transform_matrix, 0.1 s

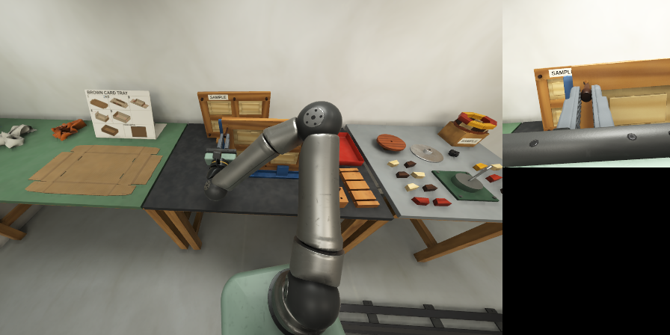R 566 155 298, 96 -21 21, -21 -98 0, 13. Base. Head -9 47. Camera 11 137 705, 67 -11 -73, -16 -99 0
matrix: -0.208 -0.211 0.955 0.566 0.047 -0.977 -0.206 0.155 0.977 0.002 0.213 0.298; gripper: 0.013
base: 0.000 0.000 0.000
head: -0.159 0.819

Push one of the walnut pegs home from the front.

matrix: -0.212 -0.206 0.955 0.569 0.051 -0.979 -0.199 0.155 0.976 0.006 0.218 0.299; gripper: 0.000
